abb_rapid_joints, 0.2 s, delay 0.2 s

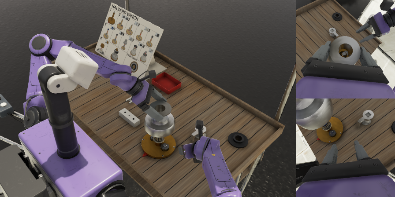R joints 142 61 38 127 109 40 -29, 466 -130 106, 30 59 -75, 89 -45 0, 54. L joints 139 48 64 128 89 45 18, 455 23 216, 46 -57 -68, -78 -63 0, 88. Torso joints 680. Base. Camera -183 -618 1070, 50 56 -66, 75 -66 1
T_ROB_R: MoveAbsJ [142.3,61.5,38.5,126.7,108.7,40.4,-29.1], vmax, fine, tool0;
T_ROB_R: g_MoveTo 53.9;
T_ROB_L: MoveAbsJ [139.0,48.5,64.1,127.7,88.8,45.5,18.4], vmax, fine, tool0;
T_ROB_L: g_MoveTo 87.7;
Set_torso [679.7];
Set_base [0.0,0.0,0.0];

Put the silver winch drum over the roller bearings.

T_ROB_R: MoveAbsJ [142.4,61.5,38.4,126.9,108.6,40.3,-28.9], vmax, fine, tool0;
T_ROB_L: MoveAbsJ [138.0,48.5,61.7,129.8,84.5,42.6,22.6], vmax, fine, tool0;
T_ROB_L: g_MoveTo 77.4;
Set_base [-0.1,0.0,0.0];
